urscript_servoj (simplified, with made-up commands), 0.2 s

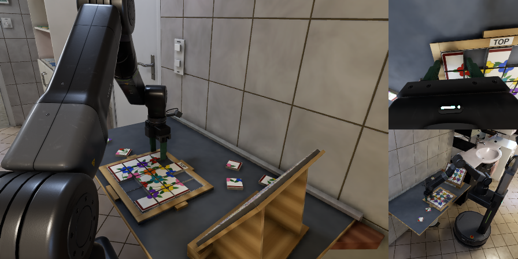R joints -54 63 64 0 53 -127, 479 461 41, 0 0 -100, 1 -100 0, 65. Torso joints 466. Base. Camera 74 -270 500, 57 72 -40, 79 -61 4
servoj([-0.9373, 1.1053, 1.1157, 0.0004, 0.9224, -2.2112])
rq_move(103)
set_torso([0.466])
set_base([0.000, 0.000, 0.0000])

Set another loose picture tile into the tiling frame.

servoj([-0.9463, 1.0754, 1.1112, 0.0007, 0.9581, -2.1718])
set_base([0.000, 0.000, 0.0001])
